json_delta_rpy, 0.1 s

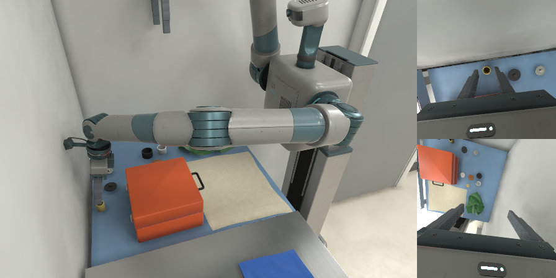R 503 -279 514, 0 0 -100, 9 -100 0, 128. L 811 64 71, 21 0 -98, 0 -100 0, 46. Base. Camera 673 789 749, -26 -78 -57, -95 31 2

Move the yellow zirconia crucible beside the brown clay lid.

{"left": {"position": {"x": 0.1, "y": 0.1, "z": -4.1}, "grip": 0.34}}
